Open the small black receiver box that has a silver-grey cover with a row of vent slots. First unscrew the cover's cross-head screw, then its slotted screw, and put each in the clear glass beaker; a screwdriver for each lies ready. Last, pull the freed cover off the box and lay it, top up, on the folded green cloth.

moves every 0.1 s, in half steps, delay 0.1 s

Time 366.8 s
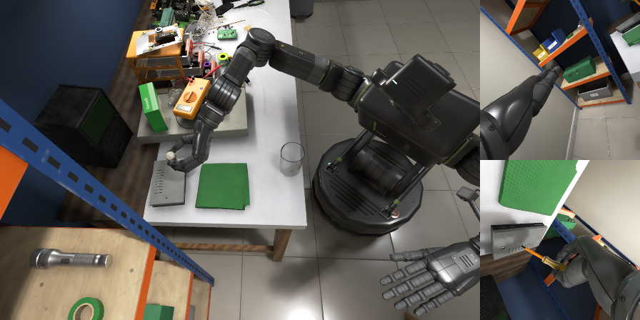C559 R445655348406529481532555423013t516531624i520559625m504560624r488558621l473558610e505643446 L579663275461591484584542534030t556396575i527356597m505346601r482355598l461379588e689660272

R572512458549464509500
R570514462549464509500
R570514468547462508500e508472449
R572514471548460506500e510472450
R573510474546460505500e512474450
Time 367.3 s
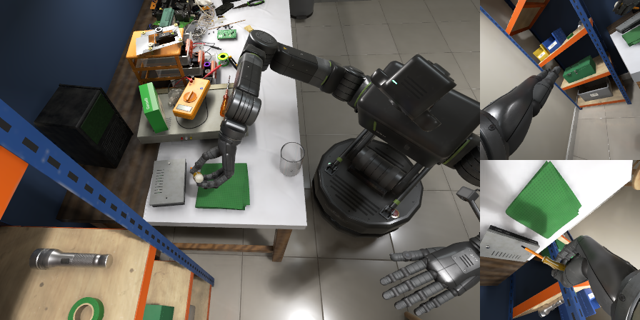C559 R463659337412533465545582465013t516531624i520559625m504560624r488558621l473558610e506636434 L579663275461591484584542534030t556396575i527356597m505346601r482355598l461379588e689660272

R573508476543460506500e512476450
R573508480543458506500
R574506483542456504500
R576506486543456502500e505500450
R575508490543456502500
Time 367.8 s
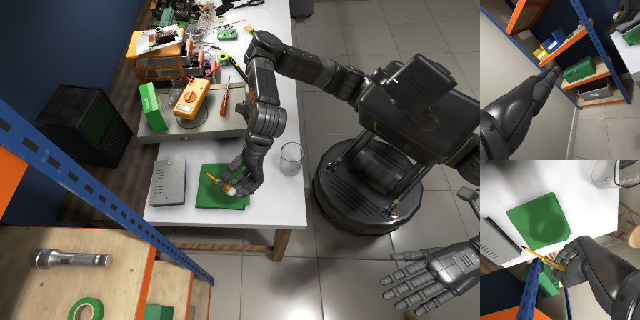C559 R481662331426545451544589515013t516531624i520559625m504560624r488558621l473558610e509630423 L579663275461591484584542534030t556396575i527356597m505346601r482355598l461379588e689660272

R573512494543456502500
R572512496542456499500
R572514500543456498500
R571518504541456497500
R569522507542456495500e519490458
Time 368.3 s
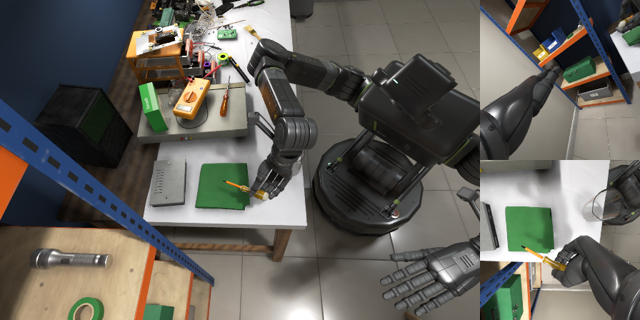C559 R500666328446564446529575560013t516531624i520559625m504560624r488558621l473558610e512629412 L579663275461591484584542534030t556396575i527356597m505346601r482355598l461379588e689660272

R568524509543456493500e524484456
R567524513543458493500e524488456
R562524517541460492500e518498455
R553532520542466490500e514508456
R538538517541474492500
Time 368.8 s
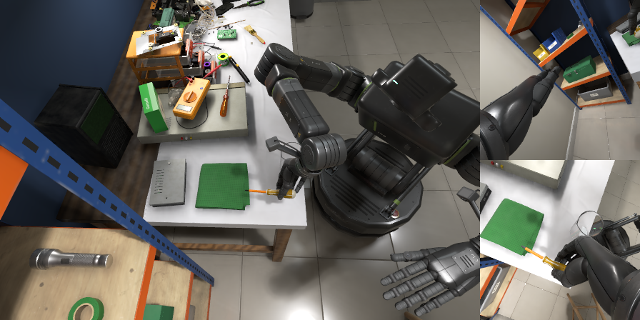C559 R518673331468584457504547588013t516531624i520559625m504560624r488558621l473558610e516626402 L579663275461591484584542534030t556396575i527356597m505346601r482355598l461379588e689660272

R524548515538484493500
R512554512535490496500
R504554511531496499500e511522457
R500546509526498501500e517510464
R499534506520500500500e515506472
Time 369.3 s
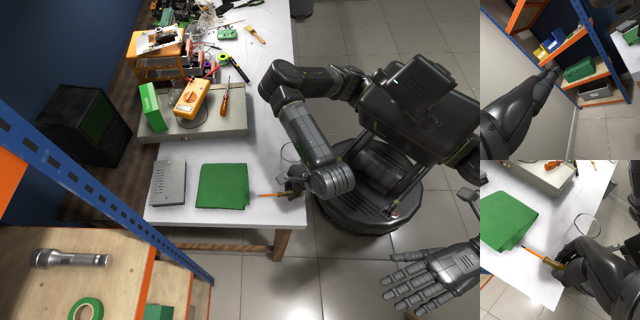C559 R524685335478596482493517598013t516531624i520559625m504560624r488558621l473558610e518631391 L579663275461591484584542534030t556396575i527356597m505346601r482355598l461379588e689660272

R500522504
R499510502504500500500
hold
R499500502
hold
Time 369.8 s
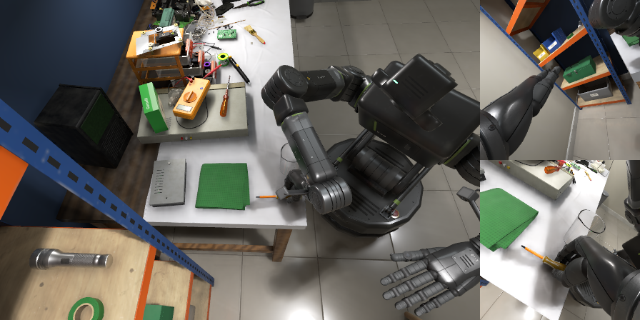C559 R524691336478597491492507599013t516531624i520559625m504560624r488558621l473558610e520632387 L579663275461591484584542534030t556396575i527356597m505346601r482355598l461379588e689660272

hold
Rt501525491i500483493m500494497r500497499
Rt500502500i500498500m500499500r500499500
Rt500499500i499501500m500501500r500501500l500501500
Rt500500499i499502500m500502500r500502500l500502500
Rt500500499i500503500m500503500r500503500l500503500
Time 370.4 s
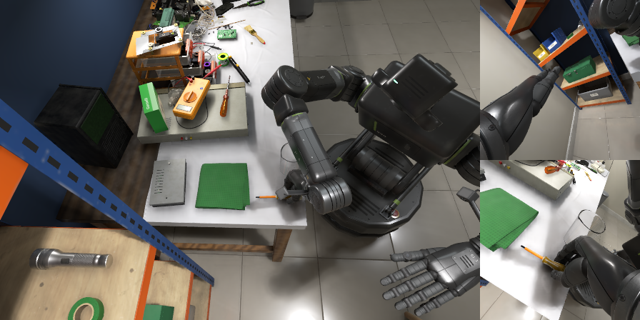C559 R524691336478597491492507599017t516528625i521560625m504560624r488558621l473558610e520632388 L579663275461591484584542534030t556396575i527356597m505346601r482355598l461379588e689660272

Rt500499499i500503500m500503500r500504500l500503500
Rt500494500i500508500m500510501r500508500l500508500
Rt499494500m500512501r500515501l500509500
R501498503t499497500m500512501r500515501l500509500
Ri501502500m500509501r499512501l500506500
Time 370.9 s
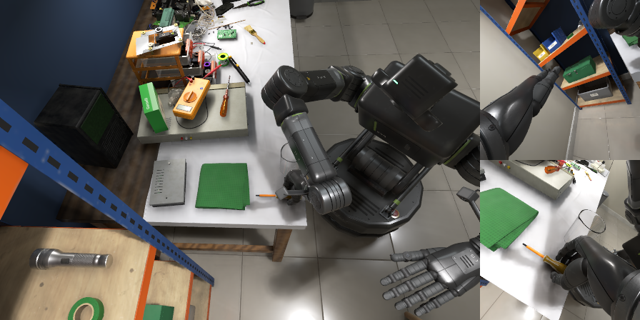C559 R524691336478597491492507599030t516523624i520568625m504568624r488565621l472567610e520632388 L579663275461591484584542534030t556396575i527356597m505346601r482355598l461379588e689660272

Rm500506501
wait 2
Rm500501501r499502501
R501500503
Rm500500502r499501501
R501496503497500501500r499500501
R499488502493500501500m500499501
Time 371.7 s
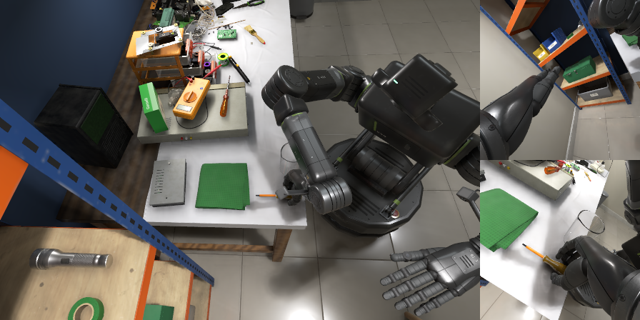C559 R524690336478597491492507599034t515523624i521570625m504574626r487574622l472573610e520632387 L579663275461591484584542534030t556396575i527356597m505346601r482355598l461379588e689660272

R500476500487500500500r500498501
R500460500482502501500m500497499r501497500e498480523
R501452498478502501500m500497499r501497499e498474532
R500448496471502500500m500497499e496474538
R500452496471502500500e495478535
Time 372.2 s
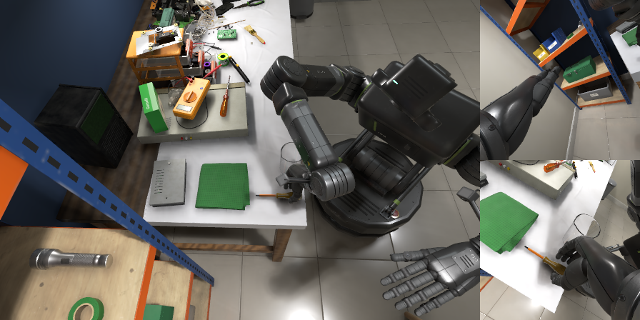C559 R524683334477595479493520598033t515523624i521570625m504572625r487571622l472573610e520628392 L579663275461591484584542534030t556396575i527356597m505346601r482355598l461379588e689660272

R499462497478502501500
R501474498485502500500
hold
hold
hold
